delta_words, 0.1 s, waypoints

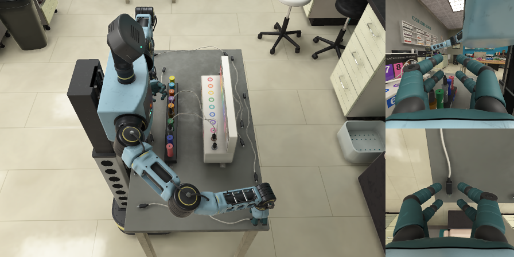R 267 1257 444, 5 100 0, -4 0 100, 28, tips 19 -22 131, 19 22 131, -19 22 131, -19 -22 131. L -169 1095 969, 31 -34 -89, -95 -1 -32, 23, tips 18 20 131, 19 -20 131, -19 -20 131, -19 20 131. Base. Camera 1306, 0 82 58, 100 0 0

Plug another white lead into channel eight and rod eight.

R left 20 down 34 near 2 tipaway 0 close 1i500500500m500501500r500500500 L right 1 up 1 near 1 open 1i500499500m500500501r500500500 B500500500
